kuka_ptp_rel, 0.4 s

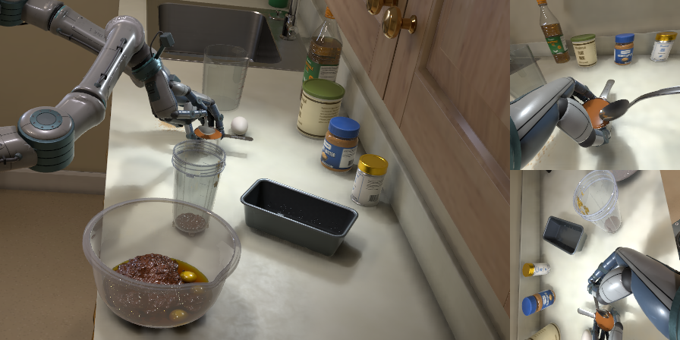R joints 94 -13 104 58 4 118 -19, 648 162 168, 88 30 -37, -8 -67 -74, 0, tips 14 41 122, 20 53 120, 4 50 123, -12 55 117, -27 63 107. L joints 119 58 47 90 -102 -36 100, 694 299 35, 32 -41 -85, -85 -53 -7, 59, tips 15 -11 123, 21 -85 123, 4 -85 123, -12 -78 120, -28 -79 107. Torso joints 766. Camera 393 -1357 916, 22 84 -49, 98 -17 14

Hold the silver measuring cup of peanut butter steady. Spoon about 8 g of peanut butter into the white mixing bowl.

R: PTP_REL {A1 -2.57, A2 -1.30, A3 -0.28, A4 -1.33, A5 -0.82, A6 -3.01, A7 2.85}
R: GRIP(0.6)
L: GRIP(44.3)
L: SET_thumb({thumb_x 2.6, thumb_y -2.9, thumb_z 0.0})
L: SET_index({index_x 0.5, index_y 3.7, index_z 0.1})
L: SET_middle({middle_x -0.3, middle_y 3.0, middle_z 0.2})
L: SET_ring({ring_x 0.0, ring_y 2.6, ring_z 0.0})
L: SET_little({little_x 0.1, little_y 2.8, little_z 1.0})
